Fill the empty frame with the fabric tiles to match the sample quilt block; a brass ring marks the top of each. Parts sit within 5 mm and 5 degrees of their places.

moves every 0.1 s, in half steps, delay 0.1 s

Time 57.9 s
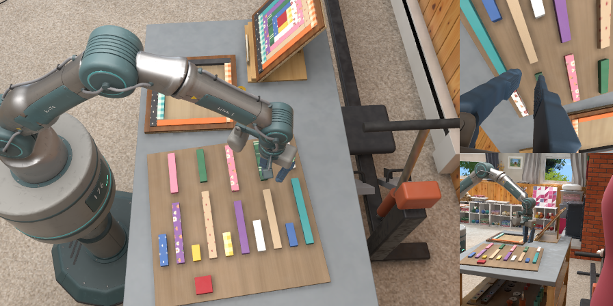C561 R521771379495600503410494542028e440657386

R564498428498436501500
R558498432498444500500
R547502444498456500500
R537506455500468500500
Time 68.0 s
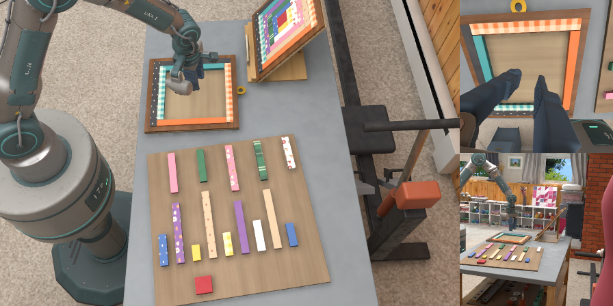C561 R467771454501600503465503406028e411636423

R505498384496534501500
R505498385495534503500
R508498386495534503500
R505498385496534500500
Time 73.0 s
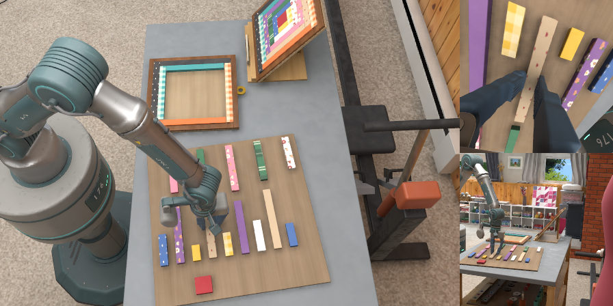C561 R474788351493600499401493488020e427646370

R501454557
R502466589500502500500
R502480605500504500500
R502492611
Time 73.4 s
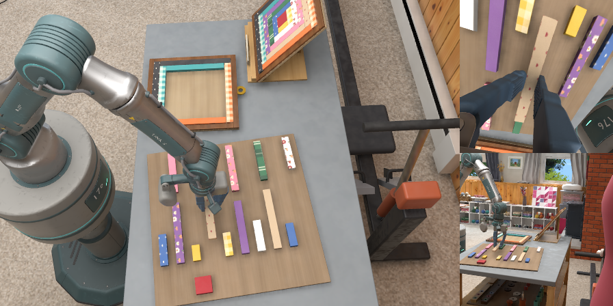C561 R475780364493600499401493489020e422641377

R501496613502502500500
R501498613502504498500
R502498611
R501498613502502500500
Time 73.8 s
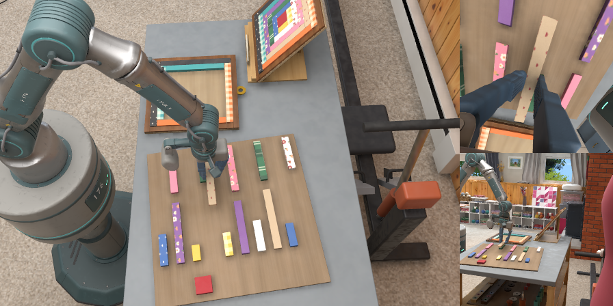C561 R476779388494600498401493491020e422639390

R501498613502504500500
R502498613
R503498611504502498500
R501498610504502500500
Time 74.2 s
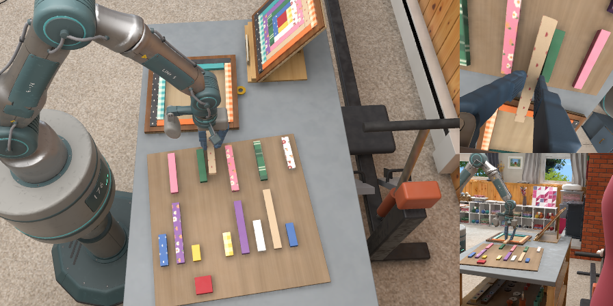C561 R476779412493600498400493493020e422639402

R502498610502504500500
R502498612
R501500612502504498500
R502498608
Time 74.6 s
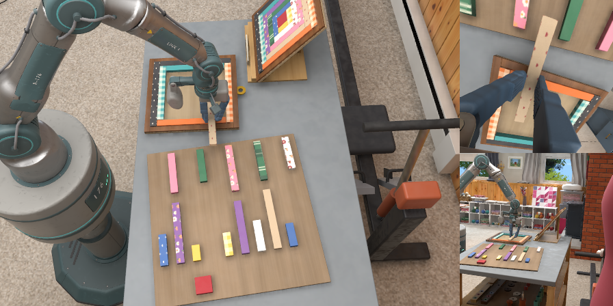C561 R477779436493600498400493495020e422642414

R501498606504504500500
R502500596
R501504580502502500500
R500508556
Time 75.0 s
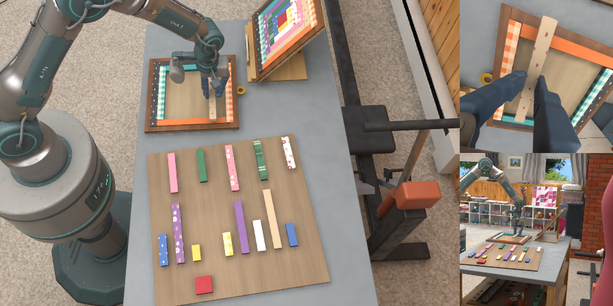C561 R478780457493600499400493498020e423646426

R499514532
R500512512
R498506502
hold
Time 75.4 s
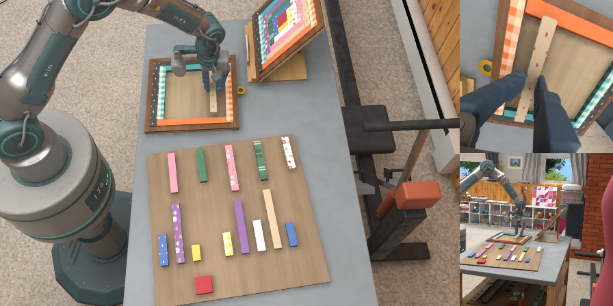C561 R478783464493600500400493498020e424650430

hold
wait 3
R498496496
hold
hold
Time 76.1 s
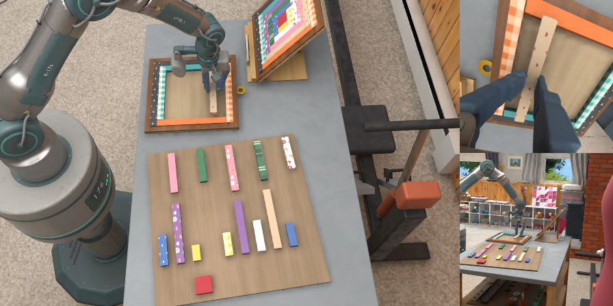C561 R478783463494600500400494498020e424650430

hold
R502506496496502496500
R508514494494502492500
R506514496494500494500
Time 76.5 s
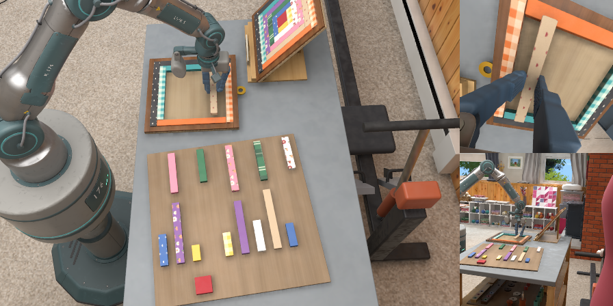C561 R478784463495600498400495499020e424650431

R502510498
R498506500502500500500
R498504502
R498508500504500498500
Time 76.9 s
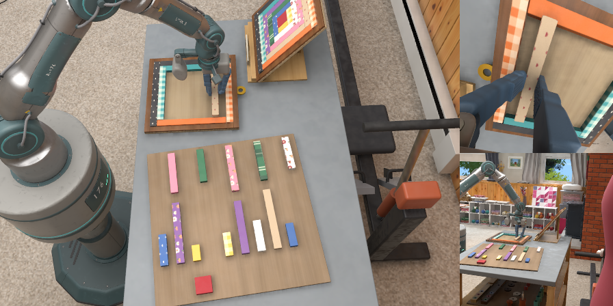C561 R479787463497600497400497499020e425652432

R498514500506500498510
R498510498504500500505
R498500498502500500500
hold
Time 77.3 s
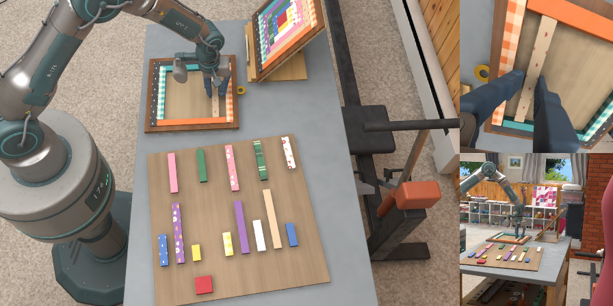C561 R479789463497600499400497499027e426653432

hold
R498492500500500492500
R498486500500500484500
R508486498500498486500
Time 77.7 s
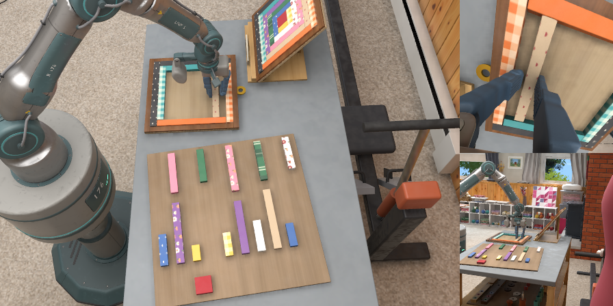C561 R480788463501600500400501499025e426652432

R522494498
R526498499
R520498499
R510496498
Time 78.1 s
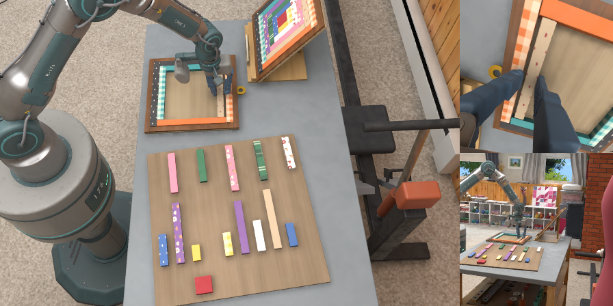C561 R484787463505600500400505498025e425651431

R506498500
hold
R500498498
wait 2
R494496498
R490492498
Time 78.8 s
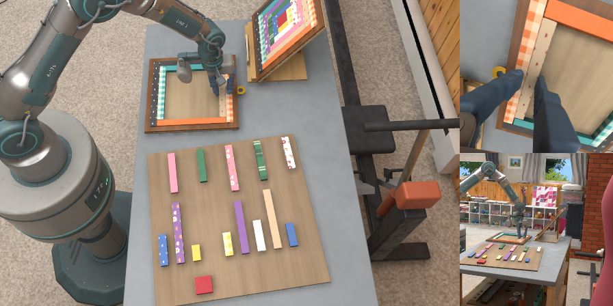C561 R485787463505600500400505498025e426652431

R492476498
R496458494500500500503
R505442472
R513438446500498502500
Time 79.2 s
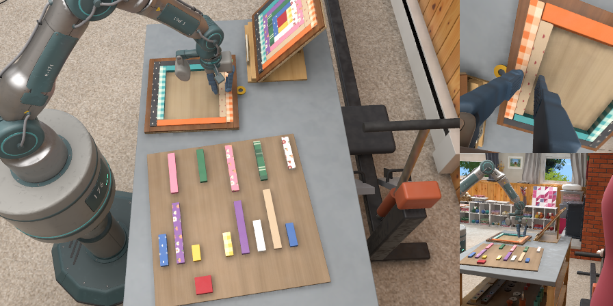C561 R484783463505600500400505498025e424649430

R522448423
R525466409500498504500
R528480401500498504500
R530486399500498504500
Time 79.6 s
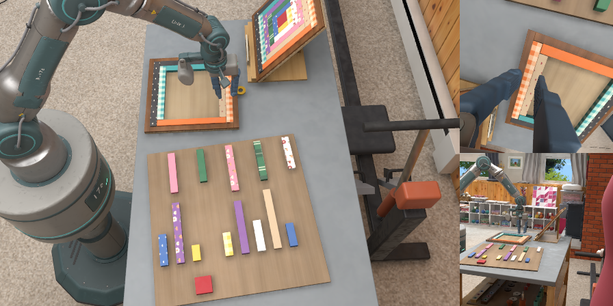C561 R489773448503600500400503497028e422643420

R529490399498496504500
R527494399
R528498399498498502500
R529498398498498502500
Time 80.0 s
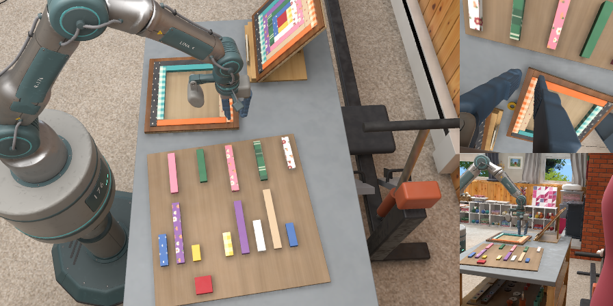C561 R495771427501600501400501494028e425643409

R529498398498498502500
R528496398498498502500
R528496398498496504500
R528498398
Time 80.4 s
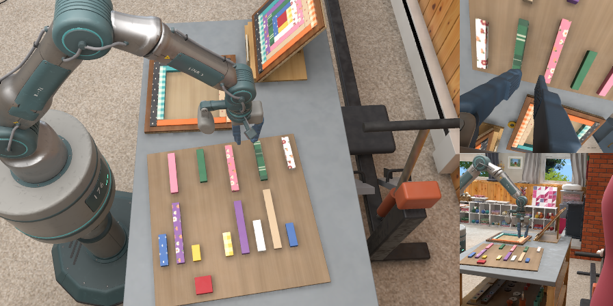C561 R502771405499600500400499493028e430645399

R529498398500498502500
R528498398500498502500
R528496398498498502500
R529498400498498502500
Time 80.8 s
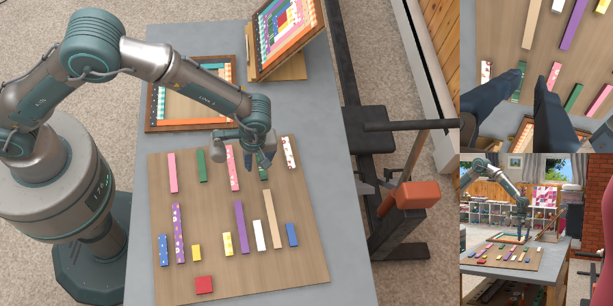C561 R509771383496600501401496490028e434650388

R529498405498496502500
R527500408498496504500
R522500422
R516504438
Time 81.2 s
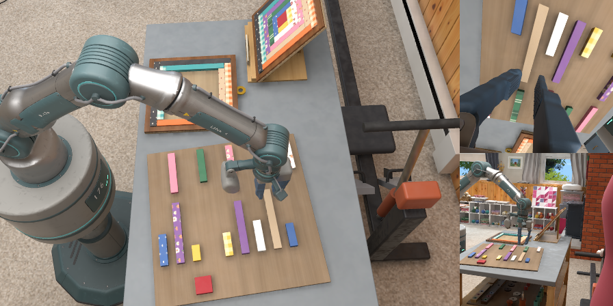C561 R515771363494600500401494488028e439657378

R509510463498500500500
R502514482
R501508496
hold
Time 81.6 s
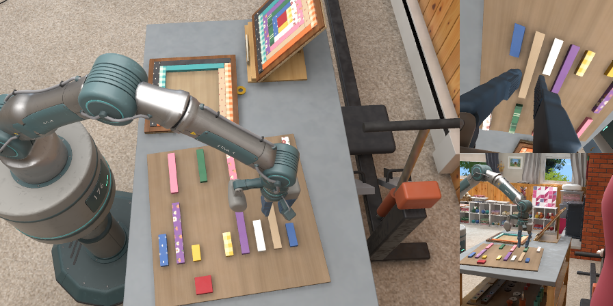C561 R518774353493600500401493487028e442662374

hold
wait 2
R498498502
R497498504
hold
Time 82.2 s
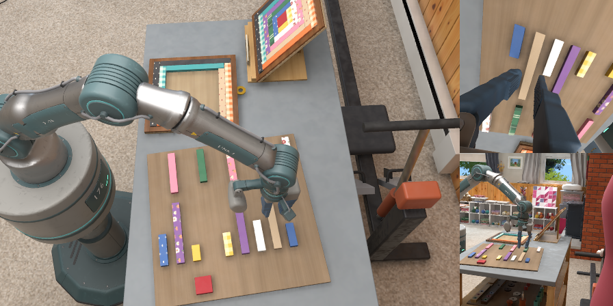C561 R518774353493600499401493487028e442662374

hold
hold
R498516500
R498536500
R498548500
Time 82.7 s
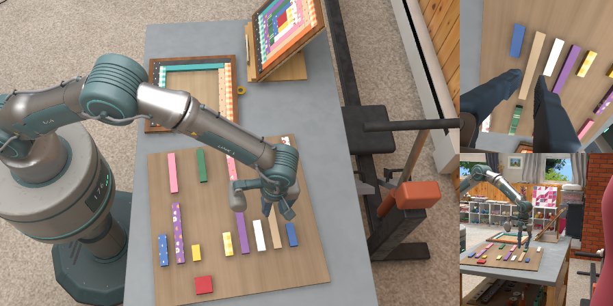C561 R518775353493600499401493487028e442662374

R500546500
R498540502
R498532502
R498522502
